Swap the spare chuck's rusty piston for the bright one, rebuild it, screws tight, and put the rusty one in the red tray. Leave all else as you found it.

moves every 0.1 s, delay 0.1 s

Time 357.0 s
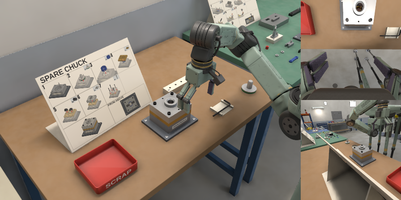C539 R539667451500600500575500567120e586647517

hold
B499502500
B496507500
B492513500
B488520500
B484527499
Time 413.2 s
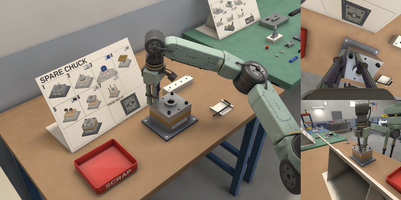C539 R504691485500600500551500586024e588661477

R500494500500555500500
R500495500500556500500
R501497500500555500500
R504498503500556500500e507489497
R506499505500556500500e509488497
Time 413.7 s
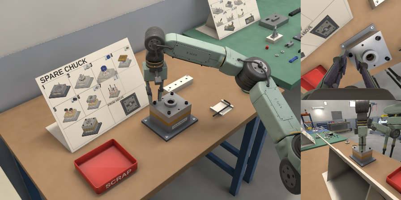C539 R504689485501600500600499504024e589656475

R508500507500555500500
R511500509500556500500
R512500511500556501500
R513500512501555500500
R514499512500555500500
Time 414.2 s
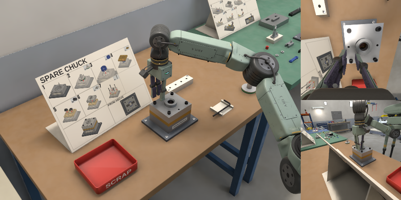C539 R509688489500600500553500415024e595650474

R514499513500556500500e513500502
R514500513500556500500e512500502
R513501513500556500500e511502503
R512500511501555500500e510502503
R511500510501556500500e509498500
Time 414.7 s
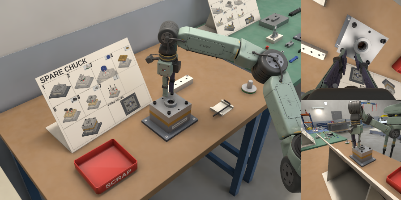C539 R516688496500600500454500411024e601649475

R509501509500556500500e507502502
R507501507500556500500e505501501
R504503504500556500500e503500501
R502505502500555500500e502503502
R501506501500556500500e502502501
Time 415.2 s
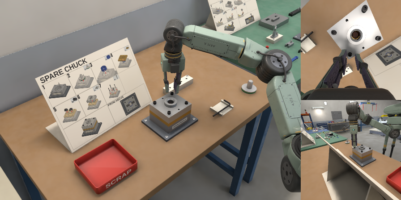C539 R521689500500600500400500496024e605649475

R501507501500556500500e502504502
R500505500500556500500e501502501
R500505500500555500500e501496498
R500504500500544500500e501494497
R500502500500521500500
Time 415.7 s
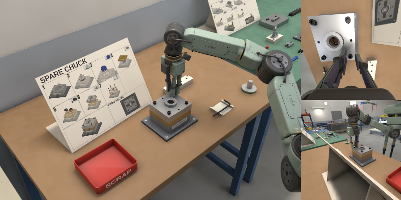C539 R521692501500600500447500585024e606649476

hold
hold
R500500500500499500476
hold
R500500500500500500500
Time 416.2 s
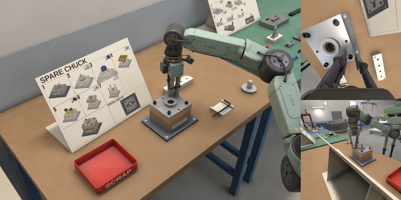C539 R521693501500600500463500593023e606649475

hold
hold
hold
hold
hold
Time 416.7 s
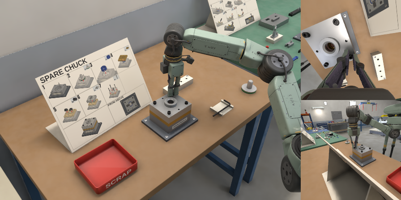C539 R521693501500600500463500593010e606649475

R500500500500496500500
R500500499500475500500
R500500499500452500500
R500500499500443500500
R500500499499441500500
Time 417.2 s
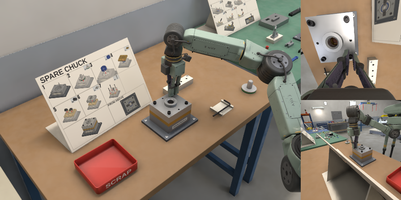C539 R521693501500600500432500574009e606651476

R500500499499440500500
R500500499500440500500
R500500499500439500500
R500500499500440500500
R500500499500441500500
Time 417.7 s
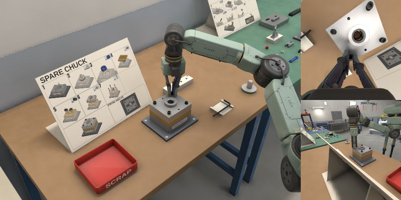C539 R521693500500600500404500471008e605656479

R500500499500441500500
R500500500500441500500
R500500500499440500500e499504501
R500500500500440500500e500499500
R500500500500439500500
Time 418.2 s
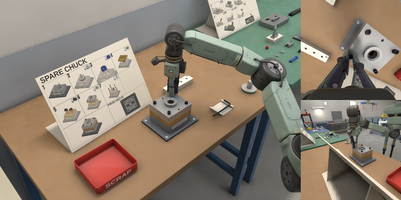C539 R521693500500600500483500401008e605660480

R500500500500440500500
R500500500500441500500e500499500
R500500500500439500500e500496499
R499500500500439500500
R499500500500441499500e499499499
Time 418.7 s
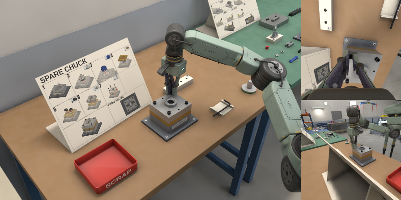C539 R522693500500600500582500443008e605661481

R499500500500440500500e500496499
R499500500500441500500
R499500500500445500512
R499500499500465500500
hold
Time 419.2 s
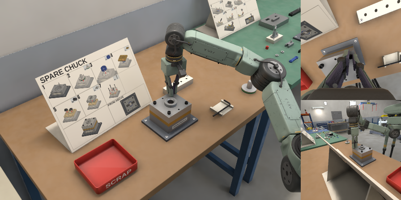C539 R521693501500600500588500547009e604662481

R500501500500498500500
R500500501500504500500
R500500500500525500500
R500500499500547500500
R501500500500557500500
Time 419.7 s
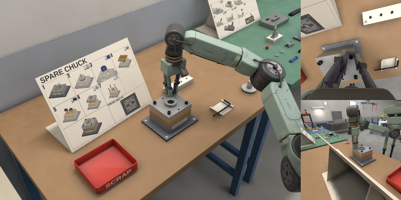C539 R521693500500600500591500542021e604661481

R501500500500560500500
R500500500500560500500
R500499500500560500500
R500499500500560500500
R500500500500559501500
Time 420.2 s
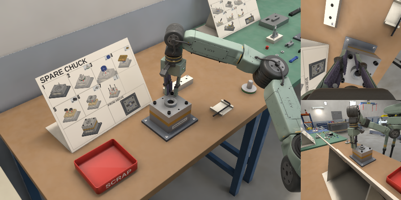C539 R521693500501600500579500438021e605657479

R500500500500560501500e503486494
R499500500500560500500
R499500500500559500500e500492496
R500500500500559500500e500499500
R500500500500559500500
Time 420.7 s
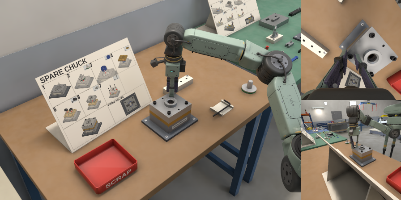C539 R521693500500600500479500402021e606651476

R499500500500559500500e500502501
R499500500500559500500
R500501501500560500500e500501500
R501499500501560500500e500501500
R500499500500560500500e500500500
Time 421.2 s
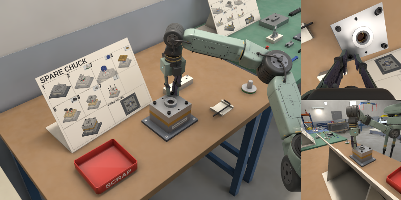C539 R521693500500600500403500476021e606650476

R500500500500559500500e500501501
R500500500500559500500
R500500500500560500500e500501500
R500499501500556500500e500502501
R500501501500534500500
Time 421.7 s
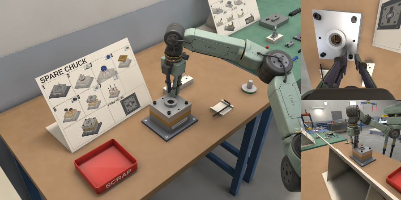C539 R521692500500600500437500577021e606650476

R500500500500513500500
R500500499
R500500500500500500500
R500500500500500500479
R500500500
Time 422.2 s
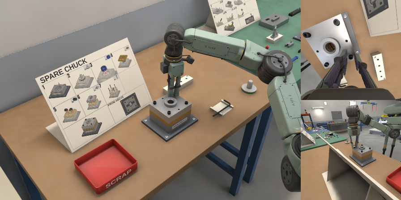C539 R521693501500600500463500593021e606650476

hold
hold
hold
hold
hold
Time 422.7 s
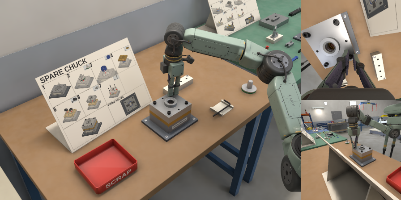C539 R521693501500600500463500593010e606650476

hold
R500500499500496500500
R500500499500475500500
R500500499500453500500
R500500499500442500500
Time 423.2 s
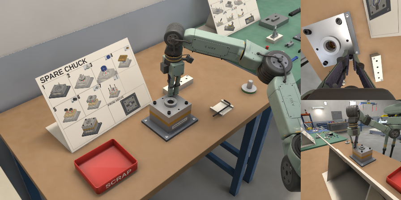C539 R521693501500600500449500586010e606651477

R500500499500440500500
R500500500500439500500
R500500500500440500500
R500500500500441500500
R500500500500441500500
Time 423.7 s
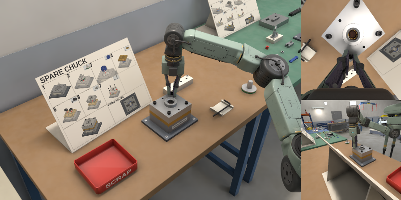C539 R521693500500600500400500493010e605657479

R500500500500441500500
R500500500500442500500
R500500500499440500500e501502500
R500500500499440500500
R500500500500440500500
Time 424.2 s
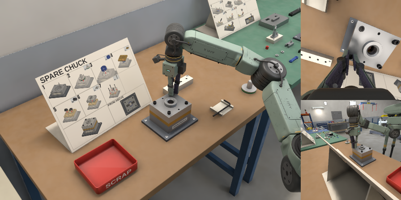C539 R521692500500600500462500408010e605660480

R500500500500440500500e499503501
R500500500500440500500e501496499
R499500500500441500500
R499500500500439500500
R499500500500440500500e500497499
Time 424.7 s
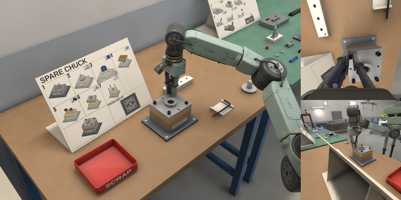C539 R522692500500600501566500425010e605661481

R499500500500441499500
R499500500500440499500
R499500500499440500500e498503501
R499500500499444500511e501494498
R499501499500465500500
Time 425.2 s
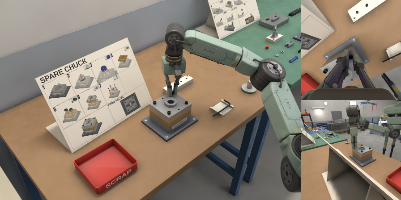C539 R522692501500600500596500527010e604661481

R500501499500487500500
hold
hold
R500499500
R500500500500504500500
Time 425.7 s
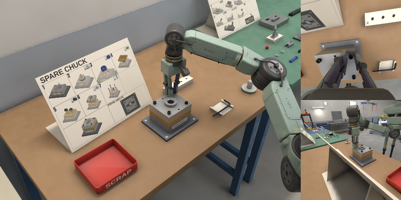C539 R521693500500600500583500556021e605660480

R500500500500525500500
R500500500500547500500
R500499500500558500500
R500500500500559500500
R500500500500560500500
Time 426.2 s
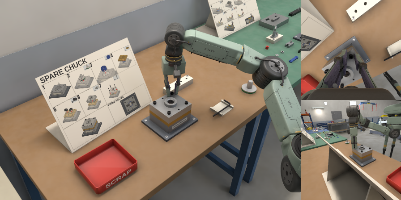C539 R521692500500600500600500501021e605657479

R500500500500560500500e503486494
R500500499500559500500
R500500499500560500500
R499500500500559500500e501497498
R500500501501559500500e500500500
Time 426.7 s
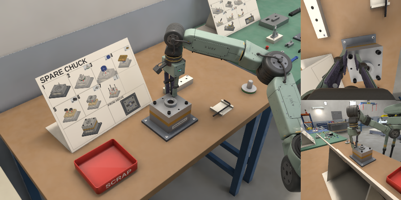C539 R521693500500600500544500410021e606651477

R500500500501559500500
R500500500500560500500e501500500
R499499500500560501500
R499500500500560501500e500504502
R500499500500559500500
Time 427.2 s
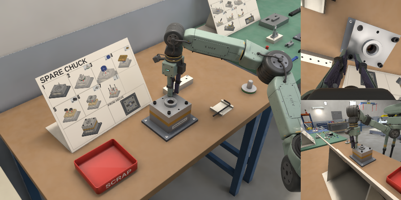C539 R521693500500600500438500421021e606650476

R500501500500559500500e499498499
R500500500500560500500e498501501
R500500500500560500500
R500500501500560500500e499502501
R500500500500559500500
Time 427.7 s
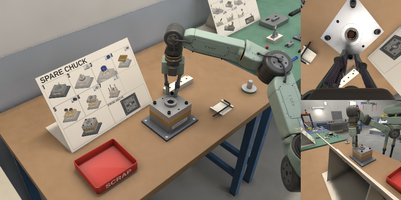C539 R521693500500600500402500521021e606650476

R500501500500559500500e500500500
R501499500501555500500e500502501
R500500500500535500500
hold
R500500500500502500500
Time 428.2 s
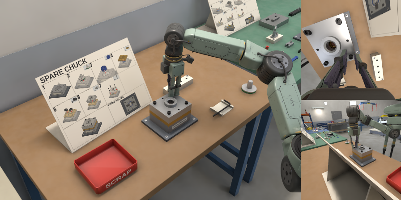C539 R521692501500600500461500592021e606651476

hold
hold
R500500500500500500479
hold
hold
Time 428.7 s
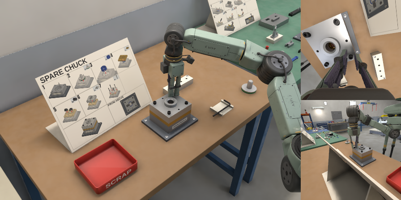C539 R521693501500600500463500593019e606650476

hold
R500500500
hold
hold
hold
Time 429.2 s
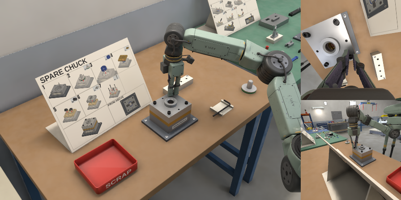C539 R521693501500600500463500593010e606650476

R500500500500496500500
R500500500500475500500
R500499500500453500500
R500499500500442500500
R500499500500440500500
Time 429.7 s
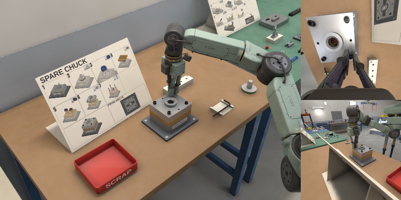C539 R521693501500600500433500574010e606652477

R500499500500441500500
R500499500500441500500
R500499500500442500500
R500499500500440500500
R500499500500441500500
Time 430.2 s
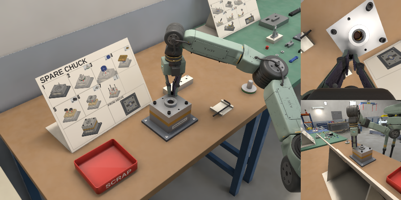C539 R521692500500600500404500472010e605658479

R500499500500440500500
R500499500500440500500e501500500
R500499500500440500500
R500499500500442500500
R500499500500440500500e500499500
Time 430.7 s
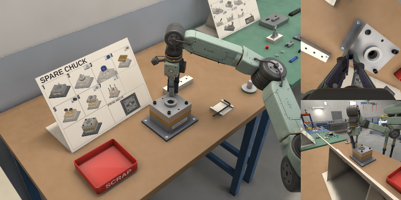C539 R521692500500600500483500401010e604660480

R500499500500441500500e502494498
R500499500500440500500
R500499500500441500500
R500499500500441500500e499499500
R499499500500440500500e500497499
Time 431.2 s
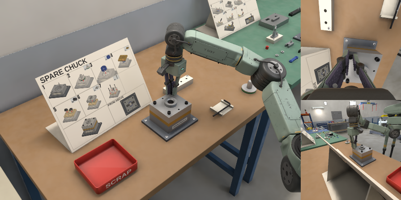C539 R521692500500600500581500442010e604661481

R499499500500441500500
R499499500500440499500e498499499
R500499500500444499511e500494498
R500499500500464500500
R500500500500487500500
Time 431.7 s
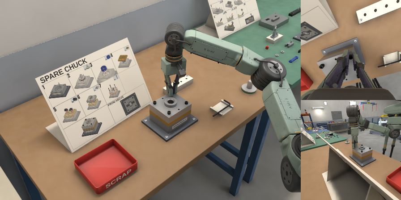C539 R521692501500600500589500546012e604660480

hold
R500501500500504500500
R500500500500525500500
R500500500500547500500
R500500500500557500500
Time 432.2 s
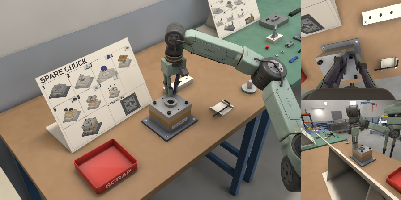C539 R521692501500600500591500542021e605659480

R500500500500560500500
R500500500500561500500
R500499499500560500500e503485493
R500500500500561500500
R500499500500560501500
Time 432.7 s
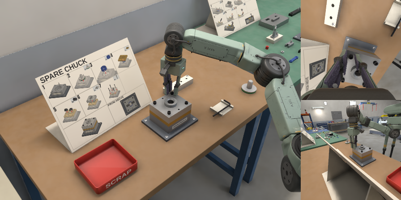C539 R521692500501600500579500439021e605654478

R500500500500559501500e502494497
R500500500500560500500e500500500
R499500500500559500500
R499500500500559500500e499502501
R500500500500559500500
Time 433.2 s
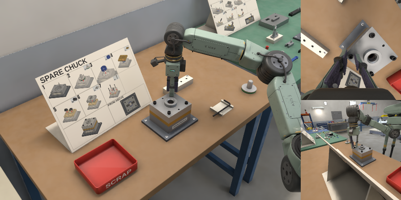C539 R521692501500600500479500402021e606650476

R500500500500560500500e500501501
R500499500501560500500e500501501
R500500500500560500500
R500501501500560500500e499501500
R500500500500560500500
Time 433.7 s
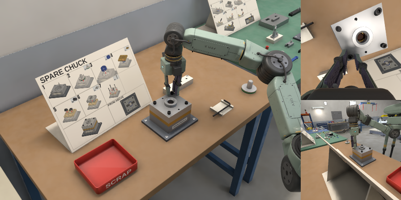C539 R521692500500600500403500476021e606650476

R500500500500560500500e500502501
R500499500500561500500e500501501
R500501500500560500500
R500500501500555500500e501494497
R500499500500534500500
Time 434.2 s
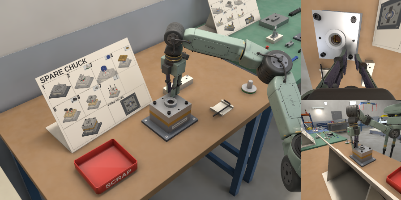C539 R521692501500600500437500577021e606649476

R500500500500512500500
R500500500
hold
hold
hold
R500500500500500500479
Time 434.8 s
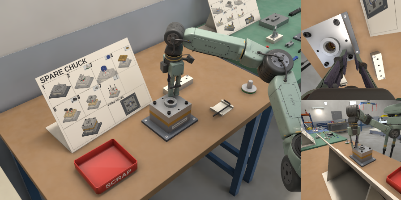C539 R521692501500600500463500593021e606649475

hold
hold
hold
hold
hold
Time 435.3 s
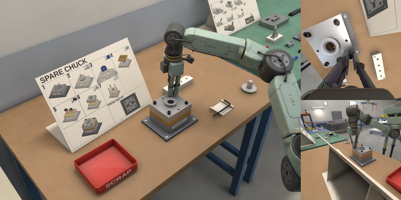C539 R521692501500600500463500593010e606649475

hold
hold
R500500500500487500500
R500500500500463500500
R500500499500447500500
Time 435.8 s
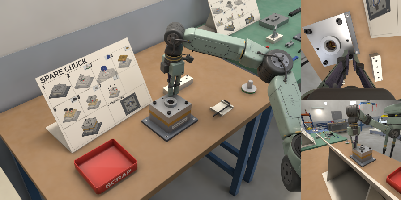C539 R521692501500600500450500587009e606649476

R500500499500441500500
R500500499500440500500
R500500500500441500500e497515506
R500500500500442500500
R500500500500441500500
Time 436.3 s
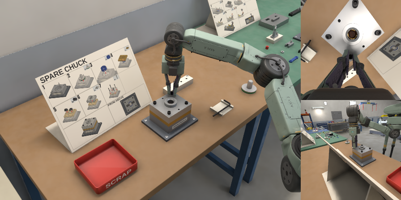C539 R521692500500600500400500495009e605655479

R500500500500442500500
R500500500500441500500
R500500500500441500500
R500500500500441500500
R500500500500441500500e501497499
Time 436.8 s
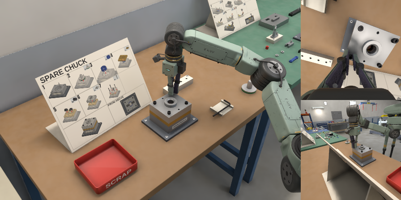C539 R521692500500600500460500408009e604660480

R500500500500442500500
R500500500500441500500
R500500501500440500500e501499500
R500500500500442500500e501495499
R500500500500442500500
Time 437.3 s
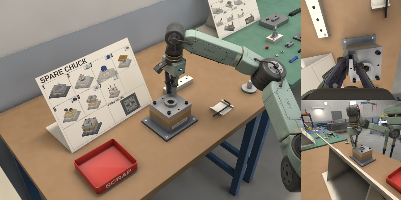C539 R522692500500600500564500423009e604661480

R499500500499442500500
R499500500499441500500e500498499
R499500500500441500500
R499500500500440500500
R499500500500440500500e499500500
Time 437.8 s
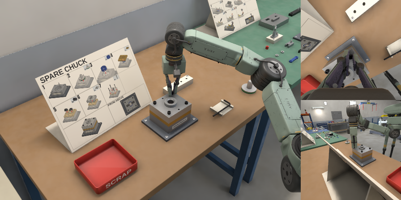C539 R521692501500600500598500522009e604660481

R499499500500441500500e500494498
R500498500500455500500
R500499500500478500500
hold
hold
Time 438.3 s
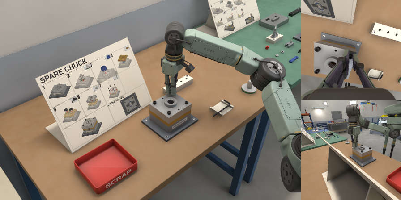C539 R521692501500600500556500583009e604660480

R500500500500501500515
hold
hold
hold
R500499500500504500500
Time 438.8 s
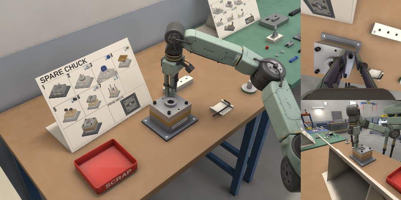C539 R521692501500600500557500582024e604660480

R500497500500523500500
R500495500500545500500
R501493500500555500500
R501494500500556500500
R501496499500557500500e504486494
